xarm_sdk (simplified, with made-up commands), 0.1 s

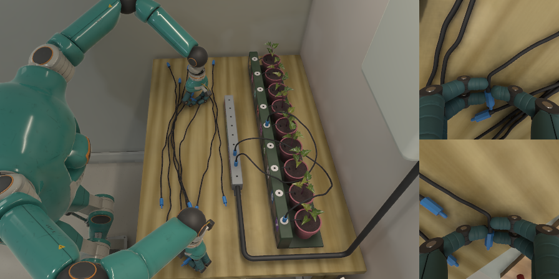R 470 -282 1, -5 0 -100, 71 -71 -3, 3, tips 0 -10 128, 12 9 129, -12 11 130. L 516 336 -1, -5 2 -100, -87 -49 4, 4, tips 0 11 128, 12 -9 129, -12 -10 130. Base. Camera 504 -645 1009, 4 62 -78, 100 -7 -1
right.set_servo_cartesian([469.8, -282.1, 1.1, -178.1, 2.3, 45.1])
right.set_gripper_position(23)
right.move_thumb(0.0, -10.2, 127.6)
right.move_index(11.5, 9.4, 128.6)
right.move_middle(-11.5, 11.3, 129.8)
left.set_servo_cartesian([516.4, 335.7, -0.9, 177.8, 2.4, -60.7])
left.set_gripper_position(25)
left.move_thumb(0.0, 11.0, 127.9)
left.move_index(11.5, -9.3, 128.6)
left.move_middle(-11.5, -10.5, 129.5)
base.move(0.0, 0.0, 0.0)

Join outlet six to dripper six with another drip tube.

right.set_servo_cartesian([469.8, -282.0, 16.4, -178.0, 2.3, 45.1])
right.set_gripper_position(0)
right.move_thumb(0.0, -2.2, 123.1)
right.move_index(11.5, 3.4, 125.6)
right.move_middle(-11.5, 1.8, 125.8)
left.set_servo_cartesian([516.7, 335.0, 15.3, 177.8, 2.4, -60.7])
left.set_gripper_position(0)
left.move_thumb(0.0, 0.5, 121.4)
left.move_index(11.5, -0.7, 124.3)
left.move_middle(-11.5, 0.8, 124.0)
base.move(0.2, -0.1, 0.0)
